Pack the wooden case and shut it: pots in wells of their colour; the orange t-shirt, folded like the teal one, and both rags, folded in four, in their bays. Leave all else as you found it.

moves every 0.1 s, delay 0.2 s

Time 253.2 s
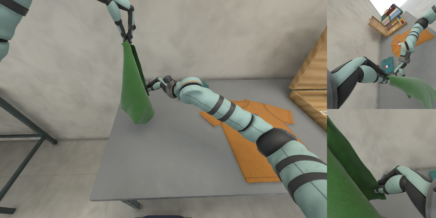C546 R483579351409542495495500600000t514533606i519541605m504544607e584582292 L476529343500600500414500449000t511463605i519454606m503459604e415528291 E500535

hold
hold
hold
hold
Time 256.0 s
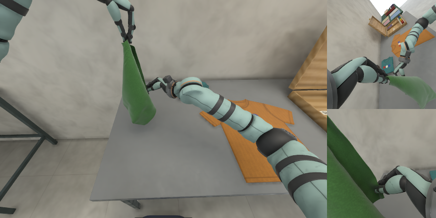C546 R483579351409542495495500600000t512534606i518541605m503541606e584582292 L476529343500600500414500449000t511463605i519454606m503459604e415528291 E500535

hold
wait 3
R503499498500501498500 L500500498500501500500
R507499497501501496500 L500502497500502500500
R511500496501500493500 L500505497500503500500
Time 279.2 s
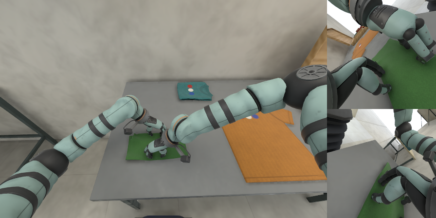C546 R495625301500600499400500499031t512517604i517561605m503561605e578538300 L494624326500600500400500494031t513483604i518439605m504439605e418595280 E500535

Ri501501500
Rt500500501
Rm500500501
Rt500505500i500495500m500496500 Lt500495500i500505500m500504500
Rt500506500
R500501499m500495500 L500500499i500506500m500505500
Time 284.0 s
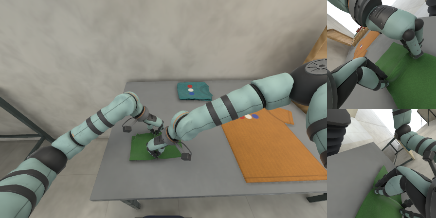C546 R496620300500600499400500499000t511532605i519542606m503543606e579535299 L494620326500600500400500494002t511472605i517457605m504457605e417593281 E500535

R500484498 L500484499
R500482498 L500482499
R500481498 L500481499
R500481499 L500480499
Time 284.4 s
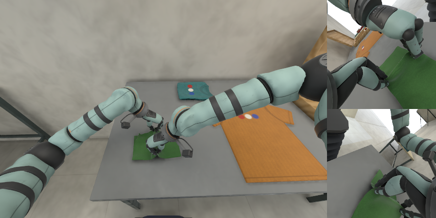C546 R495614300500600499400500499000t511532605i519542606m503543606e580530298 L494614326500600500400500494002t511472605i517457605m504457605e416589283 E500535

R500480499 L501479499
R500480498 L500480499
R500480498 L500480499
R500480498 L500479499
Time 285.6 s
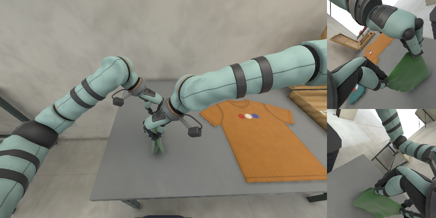C546 R496588302500600499400500499000t511532605i519542606m503543606e587519292 L495588327500600499400500494002t511472605i517457605m504457605e416573291 E500535

R506481512 L506481512500499500500
R505483512500501500500 L505483511
R504485510501501500500 L505484510501499500500
R504487508 L504487508
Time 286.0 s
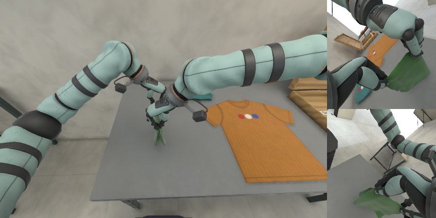C546 R498580307500600499400500500000t511532605i519542606m503543606e590518290 L497580333500600500400500492002t511472605i517457605m504457605e421567294 E500535

R503490506 L503490505
R501494502 L501494502
L500497500
hold
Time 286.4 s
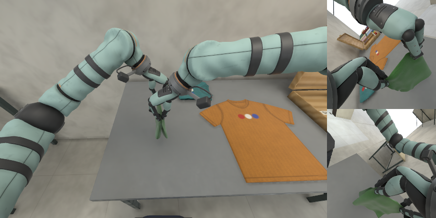C546 R500575312500600500400500501000t511532605i519542606m503543606e591517290 L499575337500600500400500491002t511472605i517458605m504457605e424562296 E500535

R500499499
hold
hold
hold
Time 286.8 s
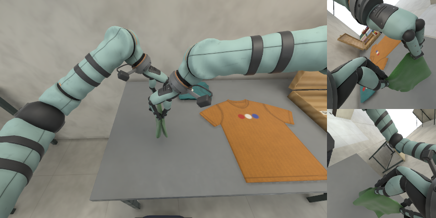C546 R500575312500600500400500501000t511532605i519542606m503543606e591517289 L499575337500600500400500491002t511472605i517458605m504457605e424562297 E500535

L499499499
hold
hold
hold
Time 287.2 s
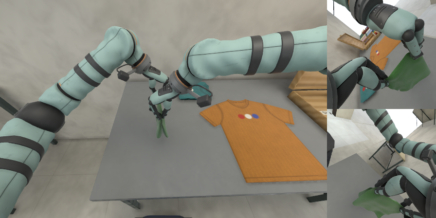C546 R500575312500600500400500501000t511532605i519542606m503543606e591517289 L499575337500600500400500491002t511472605i517458605m504457605e424562297 E500535

hold
hold
hold
hold
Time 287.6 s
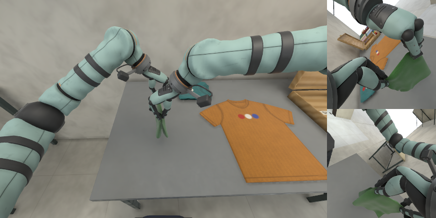C546 R500575312500600500400500501000t511532605i519542606m503543606e591517289 L498575337500600500400500491002t511472605i517458605m504457605e424562296 E500535

B500498500
B500495500
B500491500
B500486500
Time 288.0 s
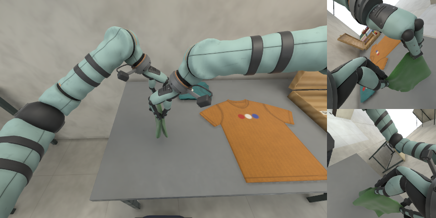C546 R500575312500600500400500501000t511532605i519542606m503543606e591517289 L499575337500600500400500491002t511472605i517458605m504457605e424562296 E500535

B501482500
B501478500
B500474501
B500471501
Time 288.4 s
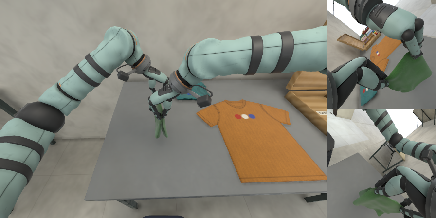C546 R500575312500600500400500501000t511532605i519542606m503543606e592517290 L499575337500600500400500491002t511472605i517458605m504457605e425562297 E500535

B501467500
B501463500
B501460501
B501456501
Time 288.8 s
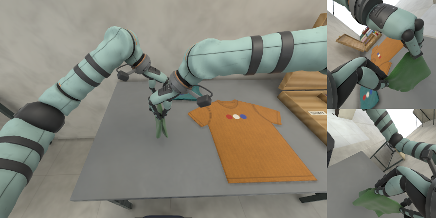C546 R500575312500600500400500501000t511532605i519542606m503543606e592517290 L499575337500600501400500491002t511472605i517458605m504457605e425562297 E500535

B501453500
B501450500
B501447501
B501444501
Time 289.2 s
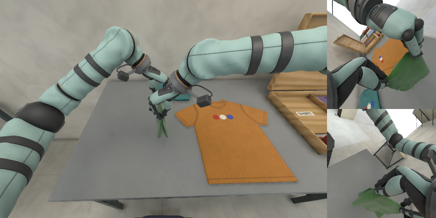C546 R500575312500600500400500501000t511532605i519542606m503543606e591517289 L499575337500600500400500491002t511472605i517458605m504457605e424562296 E500535

B501441501
B501439501
B501437500
B501435500
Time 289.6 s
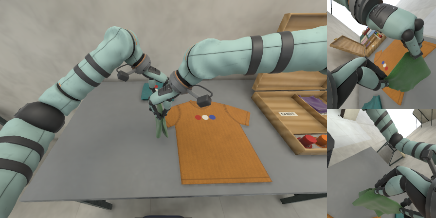C546 R500575312500600500400500501000t511532605i519542606m503543606e591517289 L499575337500600500400500491002t511472605i517458605m504457605e424562297 E500535

B501432501
B501431501
B502430501
B502429501
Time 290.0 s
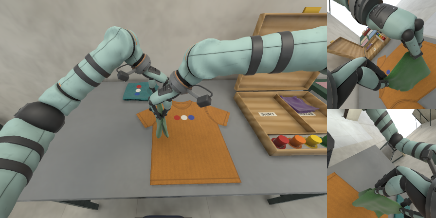C546 R500575312500600500400500501000t511532605i519542606m503543606e591517289 L499575337500600500400500491002t511472605i517458605m504457605e425562296 E500535

B501428501
B501427501
B501426501
B501426501
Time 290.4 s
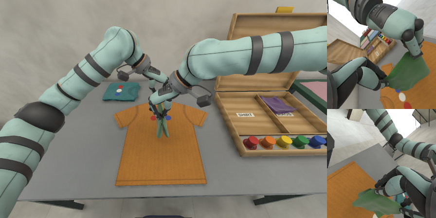C546 R500575312500600500400500501000t511532605i519542606m503543606e595517289 L498575337500600500400500491002t511472605i517458605m504457605e428562296 E500535

B502426500
B502426500
B501427501
B501428501
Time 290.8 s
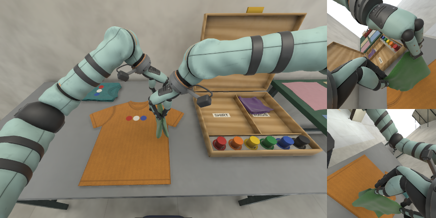C546 R500575312500600500400500501000t511532605i519542606m503543606e595517290 L498575337500600501400500491002t511472605i517458605m504457605e428562297 E500535

B502428501
B502428501
B501430501
B501432501
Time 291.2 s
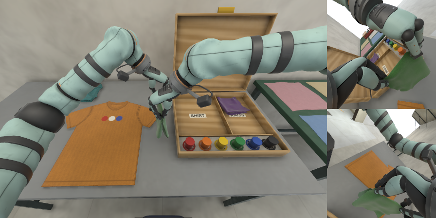C546 R500575312500600500400500501000t511532605i519542606m503543606e591517290 L498575337500600501400500491002t511472605i517458605m504457605e424562297 E500535

B501434501
B501435501
B501437500
B501440500
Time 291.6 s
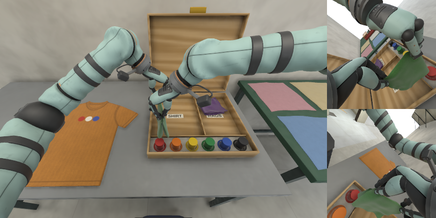C546 R500575312500600500400500501000t511532605i519542606m503543606e594517290 L498575337500600500400500491002t511472605i517458605m504457605e427562296 E500535

B501443501
B502446501
B501448501
B501451501
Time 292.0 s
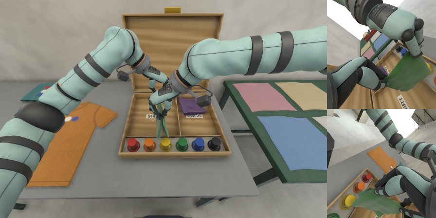C546 R500575312500600500400500501000t511532605i519542606m503543606e590517289 L498575337500600500400500491002t511472605i517458605m504457605e423562296 E500535

B501454500
B501458500
B501461501
B501464501
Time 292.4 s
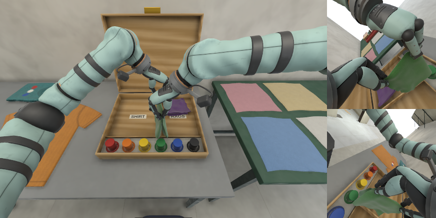C546 R500575312500600500400500501000t511532605i519542606m503543606e591517290 L498575337500600500400500491002t511472605i517458605m504457605e424562297 E500535

B500468500
B500472500
B500476500
B501480500
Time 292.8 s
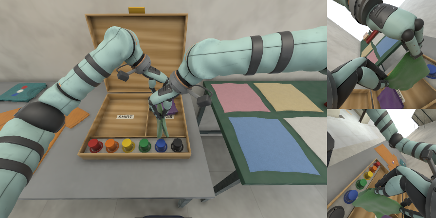C546 R500575312500600500400500501000t511532605i519542606m503543606e592517289 L498575337500600500400500491002t511472605i517458605m504457605e425562296 E500535

B501484500
B500488500
B500492500
B500496501
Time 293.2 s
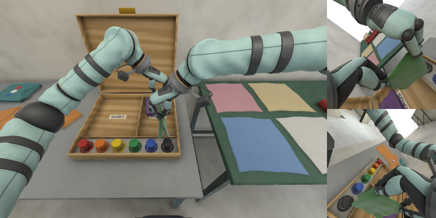C546 R500575312500600500400500501000t511532605i519542606m503543606e591517290 L498575337500600501400500491002t511472605i517458605m504457605e424562297 E500535

hold
hold
hold
hold
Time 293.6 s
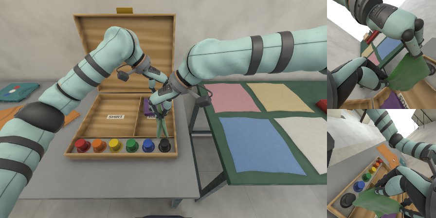C546 R500575312500600500400500501000t511532605i519542606m503543606e591517290 L498575337500600500400500491002t511472605i517458605m504457605e424562297 E500535

hold
hold
hold
hold
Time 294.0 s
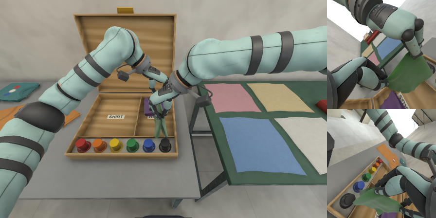C546 R500575312500600500400500501000t511532605i519542606m503543606e591517289 L498575337500600500400500491002t511472605i517458605m504457605e424562296 E500535

hold
hold
hold
hold
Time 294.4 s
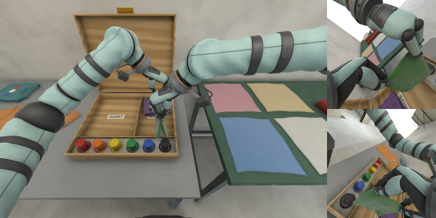C546 R500575312500600500400500501000t511532605i519542606m503543606e591517289 L498575337500600500400500491002t511472605i517458605m504457605e424562296 E500535

hold
hold
hold
hold
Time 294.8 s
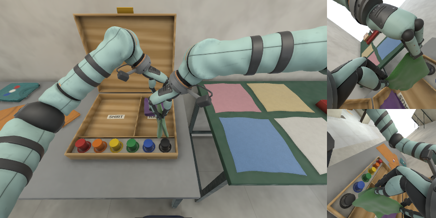C546 R500575312500600500400500501000t511532605i519542606m503543606e591517289 L498575337500600500400500491002t511472605i517458605m504457605e424562296 E500535

hold
R501499502 L501499502
R503499505 L503499505
R504500508500501500500 L505500508
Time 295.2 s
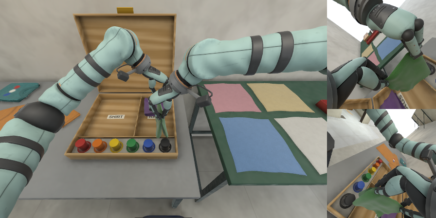C546 R500575312500600500400500501000t511532605i519542606m503543606e591517289 L498575337500600500400500491002t511472605i517458605m504457605e424562296 E500535

R505500511 L507501511500501500500
R506500512 L508501512
R506501512500501500500 L507500512
R505502511 L507502511
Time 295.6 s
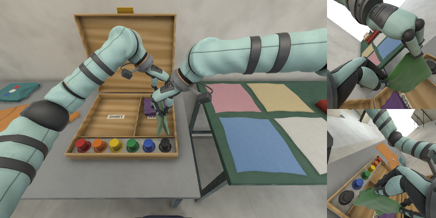C546 R502575316500600500400500502000t511532605i519542606m503543606e591519290 L501575341500600500400500492002t511472605i517458605m504457605e428561298 E500535

R504504509 L506503509
R504506507 L504506506
R503508504 L503508504
R502510502 L503510502
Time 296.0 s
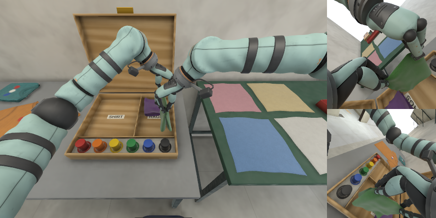C546 R504577321500600500400500503000t511532605i519542606m503543606e592522291 L504577347500600500400500492002t511472605i517458605m504457605e434560299 E500535

R502511501 L502510501
R503510501 L502510500
R503510500 L503510499500501500500
R504509499 L504509499
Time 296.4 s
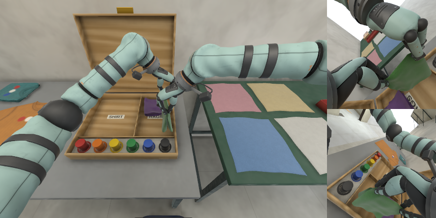C546 R505582323500600500400500503000t511532605i519542606m503543606e592525292 L505582349500600500400500492002t511472605i517458605m504457605e436563299 E500535

R505507499e502503500 L504507500
R505506499 L505506499
R505506499 L505506499
R504507499 L503506499
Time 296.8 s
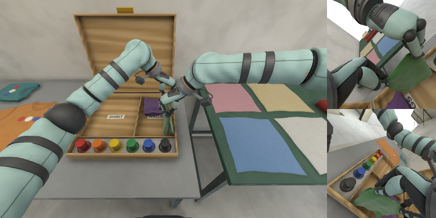C546 R507586324500600500400500503000t511532605i519542606m503543606e594527292 L507587349500600500400500493002t511472605i517458605m504457605e437565298 E500535

R501506499 L501506499
R498506499 L498506499
R495507499 L495507499
R493507499 L493507499
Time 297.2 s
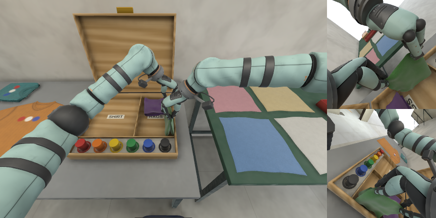C546 R509590324500600500400500503000t511532605i519542606m503543606e594529292 L508590349500600500400500493002t511472605i517458605m504457605e438567298 E500535

R492507500 L492507499
R490507500 L491507499
R490507499 L490507500
R489508499 L489507500
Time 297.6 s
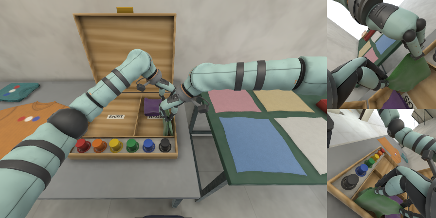C546 R506594324500600500400500503000t511532605i519542606m503543606e592531294 L506594349500600500400500493002t511472605i517458605m504457605e436570297 E500535

R489508499 L488508499
R489508499 L488508499
R488508499 L488508499
R488509499 L489508499
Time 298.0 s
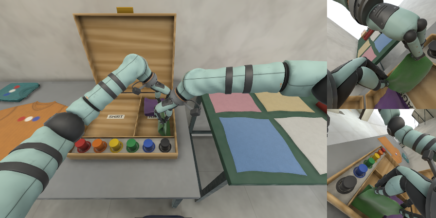C546 R501598324500600500400500503000t511532605i519542606m503543606e588533296 L501598349500600500400500493002t511472605i517458605m504457605e433572296 E500535

R489508500 L489508499
R489508499e486504505 L488508499
R488508499e487504504 L488508499
R488508499 L488508499
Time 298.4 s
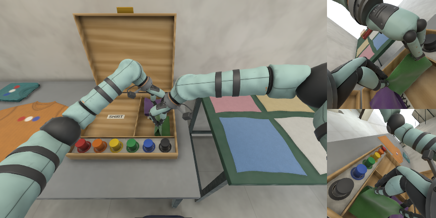C546 R496602324500600500400500503000t511532605i519542606m503543606e583536298 L496602350500600500400500493002t511472605i517458605m504457605e430575294 E500535

R489508499 L489508499
R489508500 L489508499
R489508499 L489508500
R489508499 L489508499
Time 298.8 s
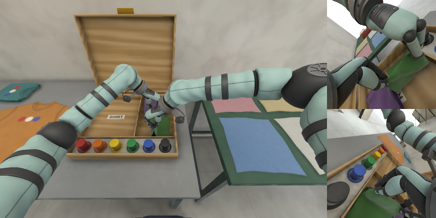C546 R491607325500600500400500503000t511532605i519542606m503543606e578538300 L491607350500600500400500493002t511472605i517458605m504457605e427578293 E500535

R489508499 L488508499
R488508499 L488508499
R488508499 L489508499
R489508499 L489508499
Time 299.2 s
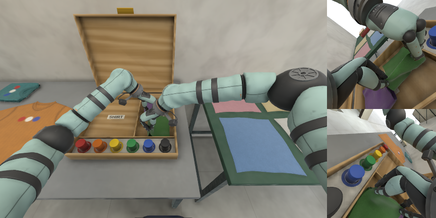C546 R487611325500600500400500503000t511532605i519542606m503543606e573541301 L486611350500600500400500493002t511472605i517458605m504457605e424580291 E500535

R490508499 L489507499
R491507499 L490507499
R491506499 L491506499
R493505499 L493505499
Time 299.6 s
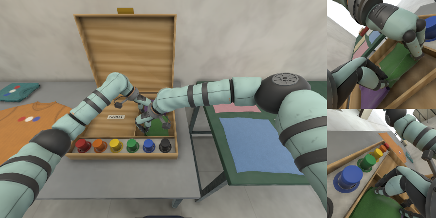C546 R481616325500600500400500503000t511532605i519542606m503543606e568544302 L481616350500600500400500493002t511472605i517458605m504457605e421582289 E500535

R495503499 L495503499
R497501499 L497501499
hold
hold
